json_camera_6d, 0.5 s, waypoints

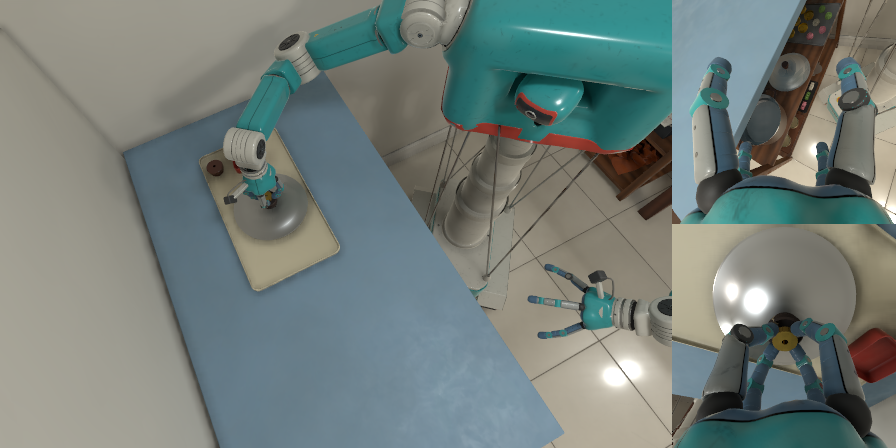R -175 -72 1033, 5 41 91, -9 -91 42, 22, tips 0 -17 124, 19 0 124, 0 18 124, -17 0 124. L 456 167 884, -68 -3 73, 15 -98 10, 126, tips 0 73 123, 73 0 123, 0 -73 123, -73 0 123. Base. Camera 965, -6 -42 -91
{"right": {"position": [-0.175, -0.072, 1.033], "rotation": [-0.995, 0.104, 0.013, -0.089, -0.905, 0.415], "gripper": 0.022, "thumb": [0.000, -0.017, 0.124], "index": [0.019, 0.000, 0.124], "middle": [0.000, 0.018, 0.124], "ring": [-0.017, 0.000, 0.124]}, "left": {"position": [0.456, 0.167, 0.884], "rotation": [-0.714, -0.178, -0.678, 0.152, -0.984, 0.098], "gripper": 0.126, "thumb": [0.000, 0.073, 0.123], "index": [0.073, 0.000, 0.123], "middle": [0.000, -0.073, 0.123], "ring": [-0.073, 0.000, 0.123]}, "base": [0.000, 0.000, 0.000]}

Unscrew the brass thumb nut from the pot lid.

{"right": {"position": [-0.175, -0.069, 1.036], "rotation": [-0.743, 0.627, -0.234, -0.666, -0.663, 0.341], "gripper": 0.004, "thumb": [0.000, 0.000, 0.114], "index": [-0.004, 0.000, 0.110], "middle": [0.000, -0.008, 0.109], "ring": [0.008, 0.000, 0.109]}, "left": {"position": [0.456, 0.167, 0.884], "rotation": [-0.714, -0.178, -0.678, 0.152, -0.983, 0.098], "gripper": 0.126, "thumb": [0.000, 0.073, 0.123], "index": [0.073, 0.000, 0.123], "middle": [0.000, -0.073, 0.123], "ring": [-0.073, 0.000, 0.123]}, "base": [0.000, 0.000, -0.001]}
